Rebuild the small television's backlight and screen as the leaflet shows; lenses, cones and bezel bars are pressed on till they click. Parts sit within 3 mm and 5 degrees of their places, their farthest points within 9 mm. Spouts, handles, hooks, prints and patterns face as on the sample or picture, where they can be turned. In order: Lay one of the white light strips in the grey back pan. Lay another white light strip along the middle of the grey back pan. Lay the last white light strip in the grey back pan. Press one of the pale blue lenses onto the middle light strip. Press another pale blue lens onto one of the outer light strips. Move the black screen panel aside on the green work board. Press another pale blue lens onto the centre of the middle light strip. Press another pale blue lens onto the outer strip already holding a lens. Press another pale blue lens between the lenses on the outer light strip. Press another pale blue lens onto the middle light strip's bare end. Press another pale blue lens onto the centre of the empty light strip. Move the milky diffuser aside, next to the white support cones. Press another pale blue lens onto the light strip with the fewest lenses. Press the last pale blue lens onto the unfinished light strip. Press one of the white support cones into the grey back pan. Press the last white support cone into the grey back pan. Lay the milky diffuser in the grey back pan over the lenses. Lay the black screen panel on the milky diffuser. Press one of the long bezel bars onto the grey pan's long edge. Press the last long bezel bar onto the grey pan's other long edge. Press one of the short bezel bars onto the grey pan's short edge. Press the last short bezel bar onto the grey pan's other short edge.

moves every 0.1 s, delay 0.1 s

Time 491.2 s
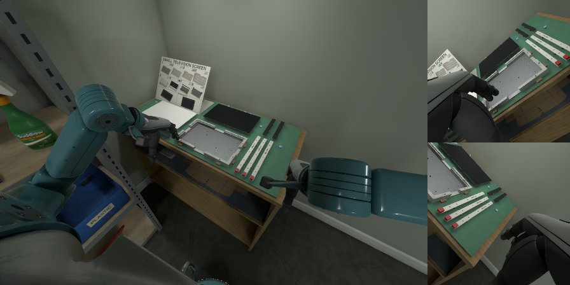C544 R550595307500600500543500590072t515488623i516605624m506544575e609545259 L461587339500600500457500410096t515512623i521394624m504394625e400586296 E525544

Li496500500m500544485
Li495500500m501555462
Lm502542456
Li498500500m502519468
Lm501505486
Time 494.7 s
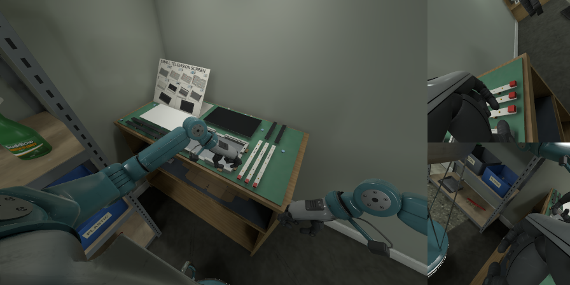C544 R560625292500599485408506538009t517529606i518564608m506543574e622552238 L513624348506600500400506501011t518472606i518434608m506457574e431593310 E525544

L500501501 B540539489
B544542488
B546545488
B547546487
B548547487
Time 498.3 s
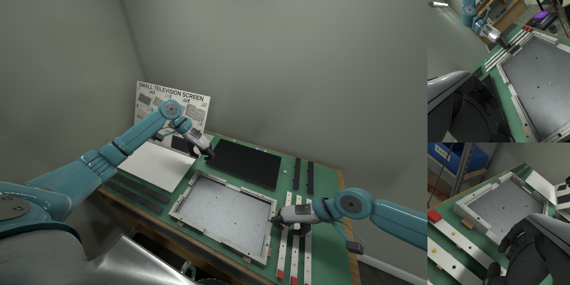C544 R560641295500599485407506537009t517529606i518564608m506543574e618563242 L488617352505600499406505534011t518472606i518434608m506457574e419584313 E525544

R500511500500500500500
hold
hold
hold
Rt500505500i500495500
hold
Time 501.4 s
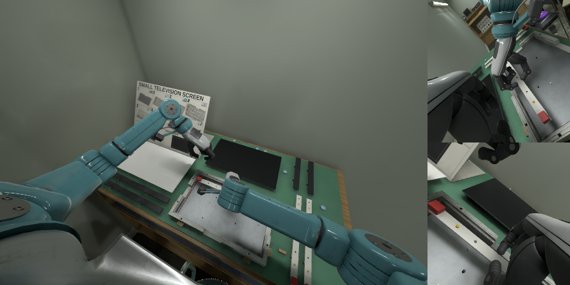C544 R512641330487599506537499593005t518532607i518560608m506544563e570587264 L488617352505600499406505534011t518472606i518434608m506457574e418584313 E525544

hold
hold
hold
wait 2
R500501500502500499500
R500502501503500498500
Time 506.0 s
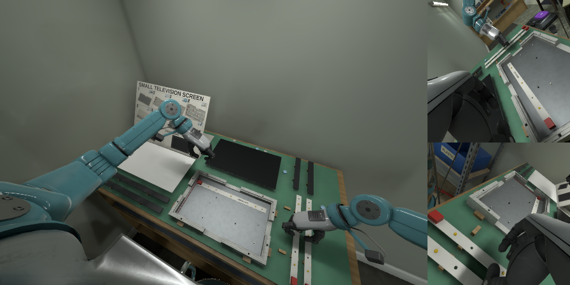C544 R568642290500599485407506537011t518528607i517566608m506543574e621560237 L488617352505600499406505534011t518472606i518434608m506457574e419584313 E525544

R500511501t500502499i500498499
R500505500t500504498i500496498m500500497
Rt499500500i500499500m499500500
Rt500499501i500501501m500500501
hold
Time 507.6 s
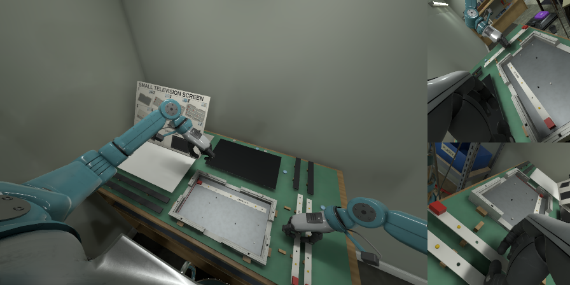C544 R567641291500599485408506539004t518532606i518560607m507543570e621558237 L488617352505600499406505534011t518472606i518434608m506457574e418584313 E525544

R479481509501515500500t501506497m500500497
R471490512501521500500t500507497i501493497m500500497
R466498514501525500500e493498515
R464500515501526501500t500508497m500500497e491515510
R463500515501527501500e488532504
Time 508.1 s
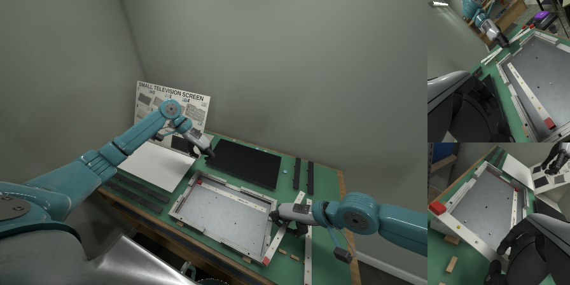C544 R552636297495599488428505569004t518533607i518560608m507543566e619556242 L488617352505600499406505534011t518472606i518434608m506457574e419584313 E525544

R462500516502529501500e483540505
R459500518502531501500t501508496m500501498
R457500520502533501500
R456500520503534500500
R456500519503534500500
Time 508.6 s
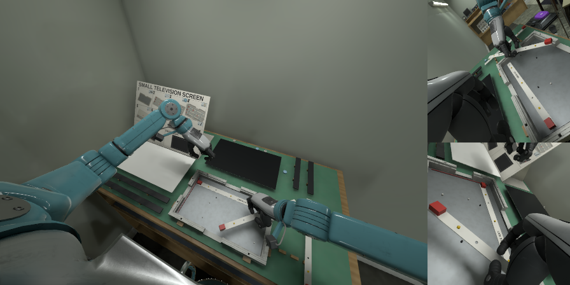C544 R530636307489599495476502597004t518533607i518560608m507544563e605578249 L488617352505600499406505534011t518472606i518434608m506457574e418584313 E525544

R456500519502534500500e443532524
R457500519502533500500e438525524
R457500518502531500500e434520521
R466505513502525500500e444515513
R479512508501516500500
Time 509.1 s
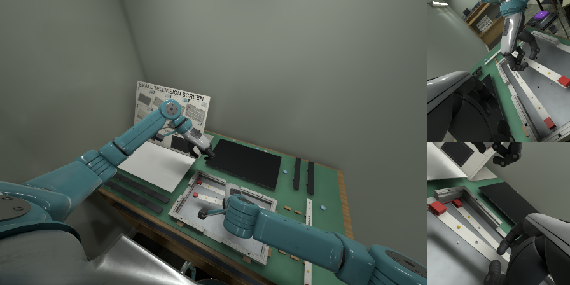C544 R508636316487599505530499595004t518533607i518560608m507544563e574591260 L488617352505600499406505534011t518472606i518434608m506457574e419584313 E525544

R491518504500508500500
R497520501
R499516500
hold
hold
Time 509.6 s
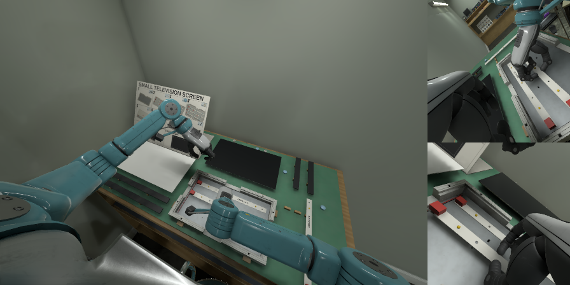C544 R505644317488599506537499593004t518533607i518560608m507544563e568593258 L488617352505600499406505534011t518472606i518434608m506457574e419584313 E525544

R501500499
R501501499
R500502499
R500502500500499501500
R500502500
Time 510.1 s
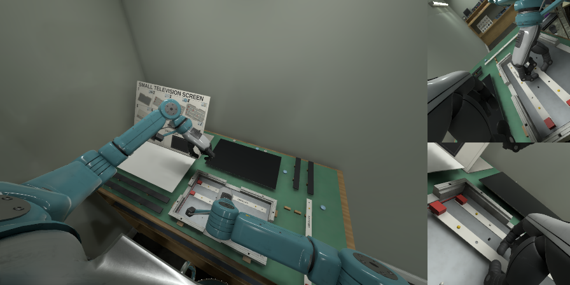C544 R505644317487599506537499593004t518533607i518560608m507544563e568594258 L488617352505600499406505534011t518472606i518434608m506457574e419584313 E525544

R500502500499500500500
R500503500
R500503500500500500500
R500503500501500501500
R501503500
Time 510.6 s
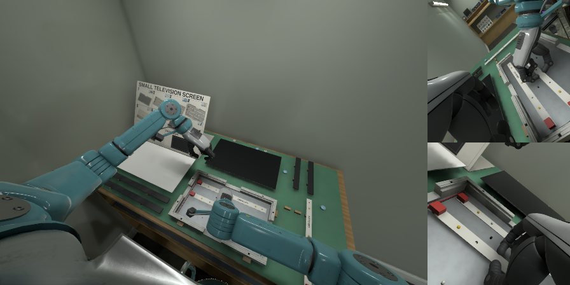C544 R505646317487599506536499593004t518533607i518560608m507544563e568594258 L488617352505600499406505534011t518472606i518434608m506457574e419584313 E525544

R500502500
hold
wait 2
Rt501504498i501497499
Rt499500500i500499500
R500499500t500499500i500501500
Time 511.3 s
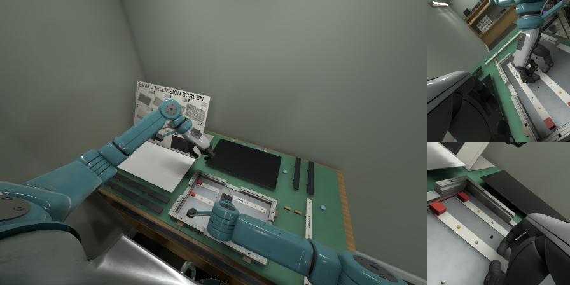C544 R505646317487599506536499593004t518533607i518560608m507544563e568594257 L488617352505600499406505534011t518472606i518434608m506457574e419584313 E525544

R500497500t500498500i500502500
R500489500t500497501i500503500
R501481500t500496500i499504500e505493506
R501471500t500496500i499505500m500499505e506490508
R500465500m500500506e505489509
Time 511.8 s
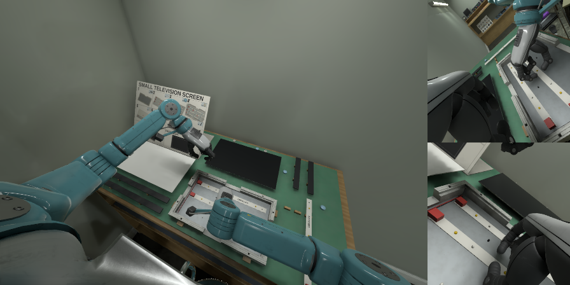C544 R506640317486599506536499593010t518529607i518564608m507544563e570592259 L488617352505600499406505534011t518472606i518434608m506457574e419584313 E525544

R500469499t500499499m500500506e503491508
R500478500m500500506e502493506
R500489500m500500505
Rm500500504
hold
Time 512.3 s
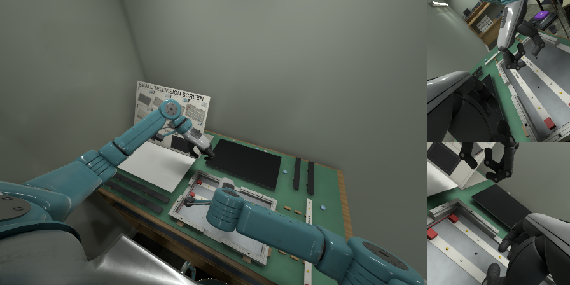C544 R506629317487599506537499593013t518527606i517567608m507544573e570589262 L488617352505600499406505534011t518472606i518434608m506457574e419584313 E525544

hold
B496499495
B487498481
B475498464
B466498451
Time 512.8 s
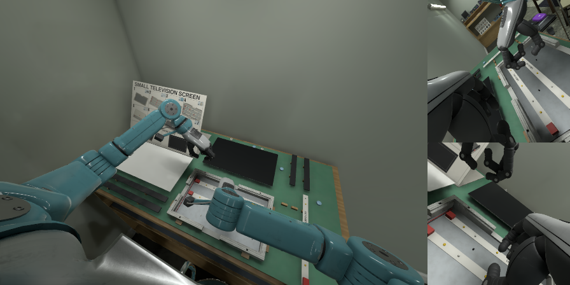C544 R505629317486599506536500593013t518527606i517567608m507544574e570589261 L488617352505600498406505534011t518472606i518434608m506457574e418584312 E525544

B463497447
B467497452
R500500501 B477498465
B490499484
hold
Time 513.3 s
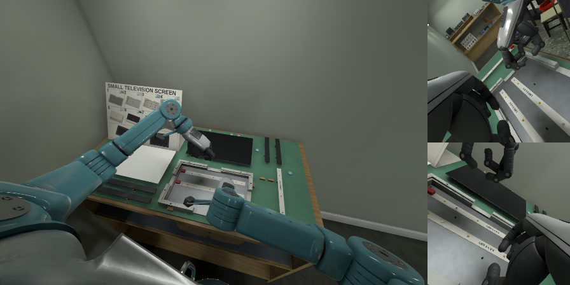C544 R506628317486599506536499593013t518527606i517567608m507544574e571589263 L488616353505600499406505534011t518472606i518434608m506457574e419584314 E525544

hold
hold
hold
hold
hold
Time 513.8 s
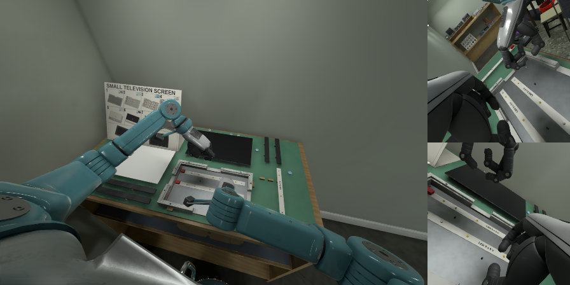C544 R506629317487599506537499593013t518527606i517567608m507544574e570589262 L488617352505600499406505534011t518472606i518434608m506457574e419584313 E525544

R508501501500494500500t500502500i500498499 L493503505
R517502501500487500500 L484507511500501500500
R530503502499479499500i500498500 L474512518500502500500
R537503503499474499500i501498499 L468515523500503500500
R538502504499471500500t500504498i501495498m500500497e551477487 L465516526500503500500
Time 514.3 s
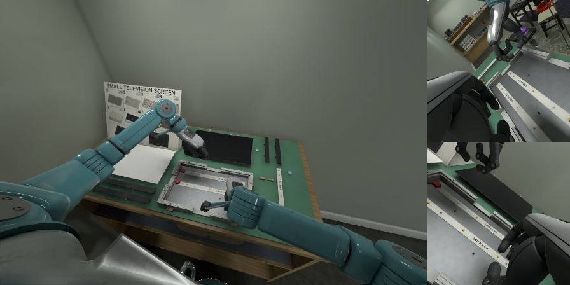C544 R516630318487599501510500600010t518529606i518565608m507544574e586585258 L478621359505600498407506536011t518472606i518434608m506457574e417583314 E525544

R535502503498469500500t499500500i500499500m499500500 L466516524500503501500
R535501503498469499500t500499501i500501501 L473513519500502501500
R537500503498469499500m500500502 L482509512
R538500503499469500500 L491504506
R538500503499469500500i499501500 L497501502
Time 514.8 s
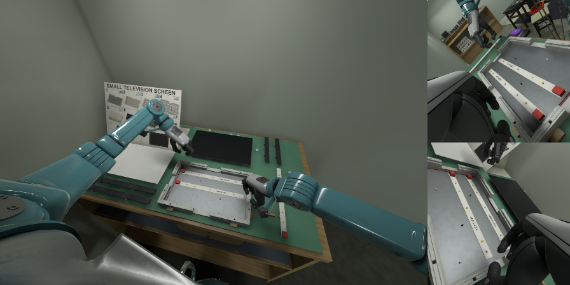C544 R536630319490599492455503589009t518529607i518564608m506544574e606571253 L466627368505600498408506539011t518472606i518434608m506457574e418580316 E525544

R537501504499469499500
R535501504499469499500
R533504503498468500500
R531507502498468500500
R530513502499469500500
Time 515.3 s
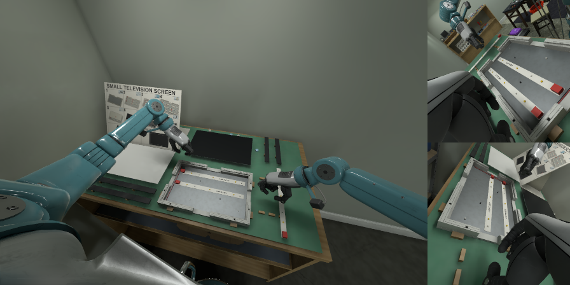C544 R555632321497599486414505551010t518529607i518565608m506544574e607566255 L466627368505600498408505539011t518472606i518434608m506457574e418580316 E525544

R528517502499471499500
R521516501500477499500
R514512500500484499500
R507507500500492499500
R502503500500497500500
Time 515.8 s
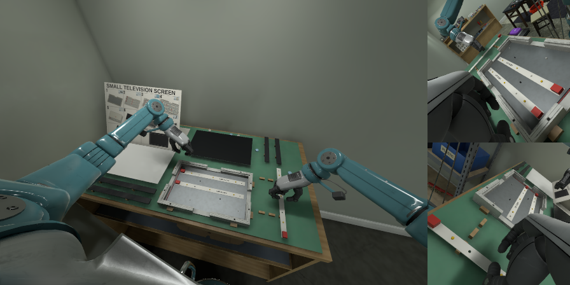C544 R565639321503599485402506518010t518529607i518565608m506544574e599569261 L466627368505600498408505539011t518472606i518434608m506457574e418580316 E525544

hold
hold
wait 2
R501500501
hold
R500500501
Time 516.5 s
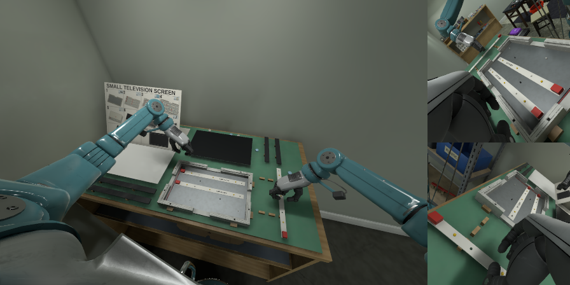C544 R565639321503599485402506518010t518529607i518565608m506544574e598569261 L466627368505600498408505539011t518472606i518434608m506457574e418580316 E525544

hold
hold
hold
R500509499500500499500
R500518498
R500517499
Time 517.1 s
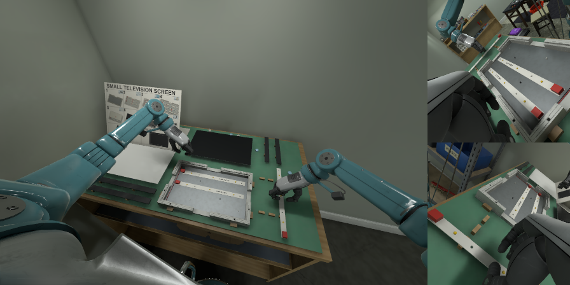C544 R565643321504599485402506517010t518529607i518565608m506544574e597571261 L466627368505600498408505539011t518472606i518434608m506457574e418580316 E525544

R501511500
hold
hold
hold
Rt500505500i501495500
hold
